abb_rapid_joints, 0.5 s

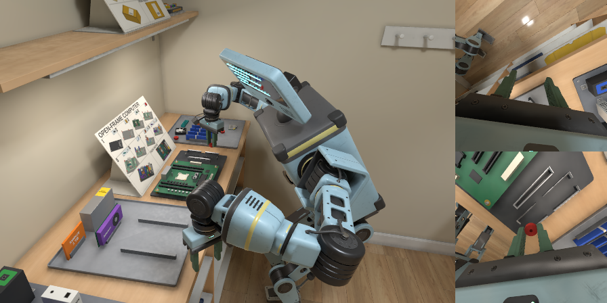R joints 125 69 -78 132 -80 100 -157, 384 -294 89, 0 -1 -100, 65 -76 1, 24. L joints 143 74 -97 109 -81 99 -27, 459 411 112, 0 0 -100, 89 46 1, 58. Torso joints 317. Base. Camera 492 1002 786, -12 -86 -50, -99 13 2
T_ROB_R: MoveAbsJ [125.2,68.9,-78.4,132.3,-80.4,99.9,-156.7], vmax, fine, tool0;
T_ROB_R: g_MoveTo 24.1;
T_ROB_L: MoveAbsJ [142.8,73.7,-97.5,109.1,-81.3,99.0,-26.8], vmax, fine, tool0;
T_ROB_L: g_MoveTo 57.6;
Set_torso [316.6];
Set_base [0.0,0.0,0.0];

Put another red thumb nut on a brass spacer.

T_ROB_R: MoveAbsJ [123.7,50.0,-80.2,133.8,-82.4,97.1,-155.5], vmax, fine, tool0;
T_ROB_R: g_MoveTo 0.0;
T_ROB_L: MoveAbsJ [142.9,73.7,-97.5,109.2,-81.2,99.0,-26.7], vmax, fine, tool0;
Set_base [-0.1,-0.1,0.0];
